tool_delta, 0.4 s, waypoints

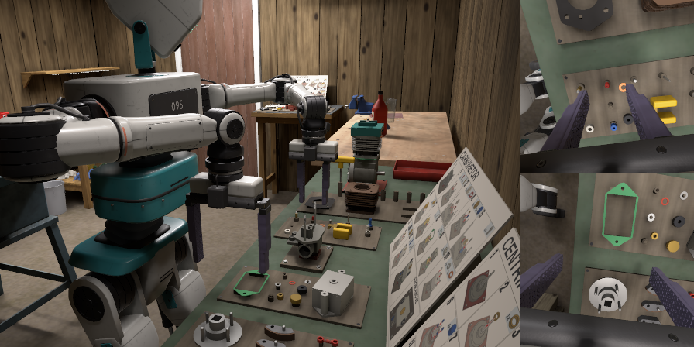R -69 384 732, 0 100 0, 93 0 -36, 128. L 138 407 1129, 0 100 0, 93 0 -36, 54. Base. Camera 480, -1 28 96, 100 3 0

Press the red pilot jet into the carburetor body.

R500500500500500500500 L501500513500500500464 B500500500
